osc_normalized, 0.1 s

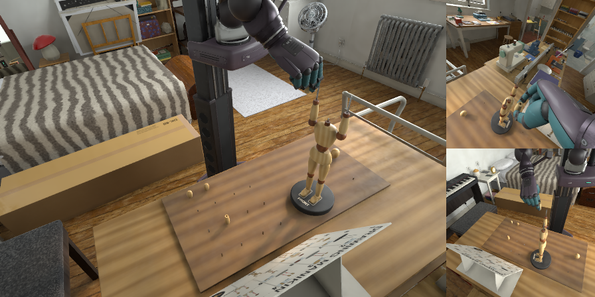R 510 -250 420, 3 34 -94, 100 -10 0, 3, tips 15 35 124, 16 60 125, 7 45 63, -10 43 55, -22 41 51. Base. Camera 763 -793 721, -55 53 -64, 74 67 -8

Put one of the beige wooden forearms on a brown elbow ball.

[0.021, 0.054, 0.025, -0.011, 0.002, 0.030, 1.00, 0.000, 0.000, 0.000, 0.000, 0.000, 0.000, 0.000, 0.000, 0.000, 0.000, 0.000, 0.000, 0.000, 0.000, 0.000, 0.000, 0.000, 0.000]
